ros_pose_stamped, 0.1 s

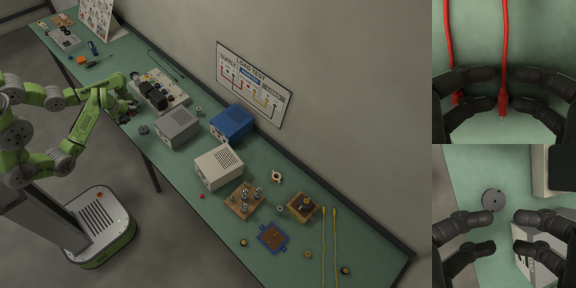R 501 -72 170, 41 12 -91, 91 -11 39, 18, tips 19 -17 130, 18 17 130, -18 17 130, -18 -17 131. L 560 102 -3, 0 0 -100, 95 -33 0, 18, tips 18 17 130, 18 -17 130, -18 -17 130, -18 17 130. Base. Camera 212 -1014 1245, 38 41 -83, 73 -68 0
right_pose: {position: {x: 0.5009, y: -0.0715, z: 0.1700}, orientation: {x: 0.719, y: 0.660, z: 0.195, w: 0.094}}
right_gripper: {position: 0.0182}
right_thumb: {thumb_x: 0.0185, thumb_y: -0.0172, thumb_z: 0.1304}
right_index: {index_x: 0.0184, index_y: 0.0170, index_z: 0.1301}
right_middle: {middle_x: -0.0184, middle_y: 0.0169, middle_z: 0.1302}
right_ring: {ring_x: -0.0184, ring_y: -0.0167, ring_z: 0.1306}
left_pose: {position: {x: 0.5601, y: 0.1025, z: -0.0030}, orientation: {x: -0.815, y: -0.580, z: 0.001, w: 0.001}}
left_gripper: {position: 0.0177}
left_thumb: {thumb_x: 0.0184, thumb_y: 0.0168, thumb_z: 0.1302}
left_index: {index_x: 0.0184, index_y: -0.0169, index_z: 0.1302}
left_middle: {middle_x: -0.0184, middle_y: -0.0169, middle_z: 0.1303}
left_ring: {ring_x: -0.0184, ring_y: 0.0168, ring_z: 0.1303}
base: {forward: 0.0000, left: 0.0000, turn_left: 0.000}

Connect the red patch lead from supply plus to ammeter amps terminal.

right_pose: {position: {x: 0.5010, y: -0.0716, z: 0.1698}, orientation: {x: 0.719, y: 0.660, z: 0.195, w: 0.094}}
right_gripper: {position: 0.0184}
right_index: {index_x: 0.0184, index_y: 0.0173, index_z: 0.1303}
right_middle: {middle_x: -0.0184, middle_y: 0.0172, middle_z: 0.1304}
right_ring: {ring_x: -0.0184, ring_y: -0.0174, ring_z: 0.1303}
left_pose: {position: {x: 0.5589, y: 0.1029, z: -0.0051}, orientation: {x: -0.815, y: -0.580, z: 0.001, w: 0.002}}
left_gripper: {position: 0.0179}
left_thumb: {thumb_x: 0.0184, thumb_y: 0.0171, thumb_z: 0.1311}
left_index: {index_x: 0.0184, index_y: -0.0165, index_z: 0.1310}
left_middle: {middle_x: -0.0184, middle_y: -0.0171, middle_z: 0.1311}
left_ring: {ring_x: -0.0184, ring_y: 0.0174, ring_z: 0.1312}
